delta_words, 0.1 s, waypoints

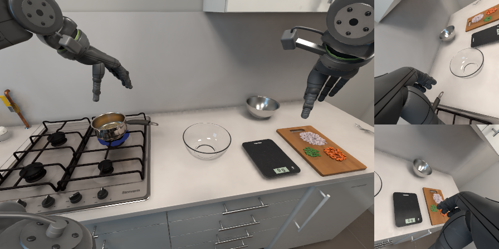R 260 169 321, 0 100 0, 57 0 82, 81, tips 13 -10 103, 18 89 104, 3 90 105, -11 90 102, -24 88 86. L -194 179 412, 0 100 0, -57 0 -82, 81, tips 13 10 103, 18 -89 104, 3 -90 105, -11 -90 102, -24 -88 86. Camera 569, 0 57 82, 100 0 0

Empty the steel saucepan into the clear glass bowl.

Lt519502498i500502500m500513500r500509501l500510505
